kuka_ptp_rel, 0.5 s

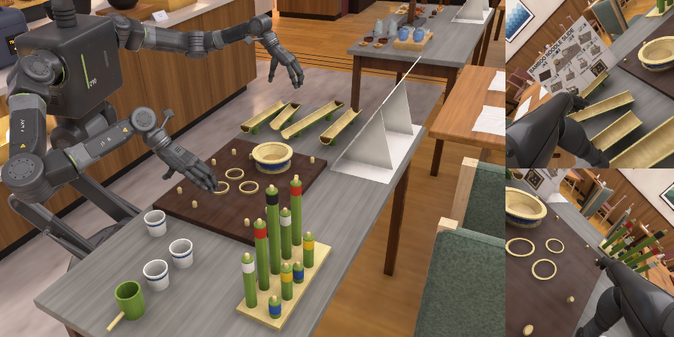R joints 45 54 -49 121 34 -82 59, 471 -242 103, 1 1 -100, 100 -10 1, 96, tips 16 -33 109, 22 127 110, 4 128 111, -13 128 107, -29 121 89. L joints 60 47 -35 77 64 -74 -7, 609 353 175, 0 0 -100, -93 36 0, 96, tips 15 12 123, 21 -106 124, 4 -106 125, -13 -107 122, -28 -104 102. Torso joints 255. Base. Camera 960 -1163 801, -26 80 -54, 96 27 -6

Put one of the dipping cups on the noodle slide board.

R: PTP_REL {A1 -0.39, A2 0.52, A3 0.10, A4 0.23, A5 0.03, A6 0.42, A7 0.06}
R: SET_thumb({thumb_x 0.0, thumb_y 4.1, thumb_z 4.1})
R: SET_index({index_x 0.1, index_y -4.6, index_z 5.2})
R: SET_middle({middle_x 0.0, middle_y -3.0, middle_z 3.0})
R: SET_ring({ring_x 0.0, ring_y -9.0, ring_z 5.0})
R: SET_little({little_x -0.3, little_y -1.3, little_z 1.1})
